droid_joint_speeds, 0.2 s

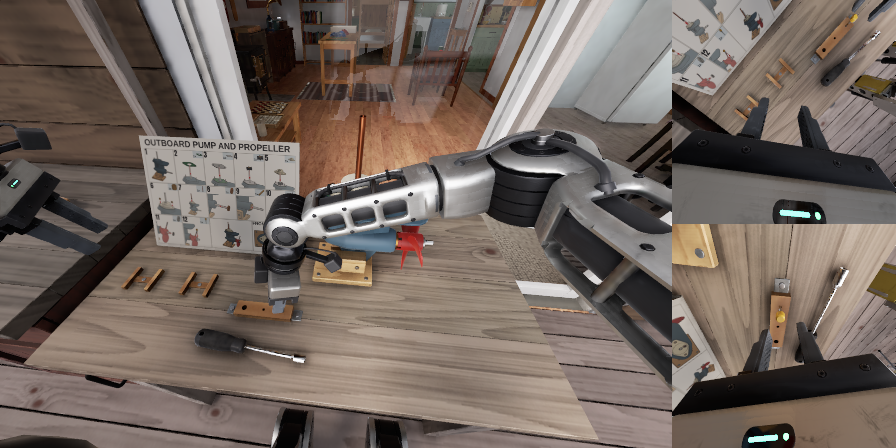R joints 89 -4 -107 90 92 -58 -16, 326 143 88, -8 24 -97, -94 -33 0, 36. L joints 115 101 -103 109 -75 90 -50, 334 435 233, 17 -30 -94, -87 -50 0, 42. Torso joints 374. Base. Head 5 45. Camera 121 7 510, 71 6 -71, 9 -100 0

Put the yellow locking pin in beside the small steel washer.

[-0.20, -0.01, -0.12, -0.14, -0.14, 0.11, -0.09, 0.68, 0.00, 0.00, 0.00, 0.00, 0.00, 0.00, 0.00, 0.62, 0.000, 0.000, 0.000, 0.00, 0.00, 0.00]
